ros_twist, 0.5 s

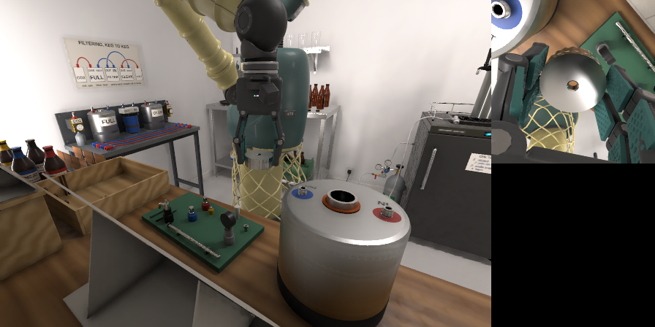R 732 -361 1064, 0 0 -100, -45 -89 0, 57. Camera 1137 -520 1219, -88 28 -38, 31 95 -1

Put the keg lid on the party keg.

twist: {linear: {x: 0.164, y: 0.149, z: 0.016}, angular: {x: 0.00, y: 0.00, z: 1.09}}
gripper: {position: 0.048}
